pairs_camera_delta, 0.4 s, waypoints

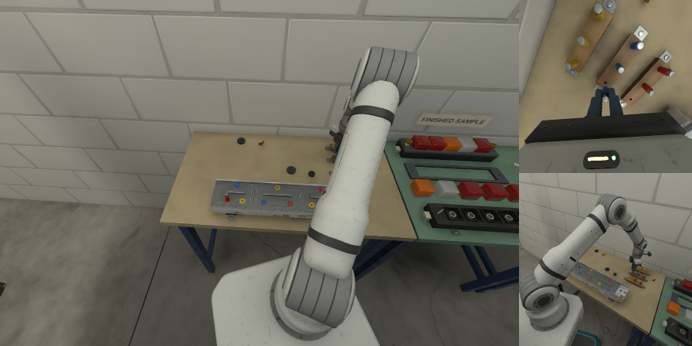R 334 -91 943, 0 62 78, 59 63 -50, 12. Base. Head -15 52. Camera 747, 0 -62 -78

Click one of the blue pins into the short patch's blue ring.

position x=-132 y=+25 z=-58 rotation rx=+0.0 ry=-9.8 rz=-12.2 grip=-12 | base forward=+0 left=+0 turn_left=+0.0 | head pan=+0.1 tilt=+0.0
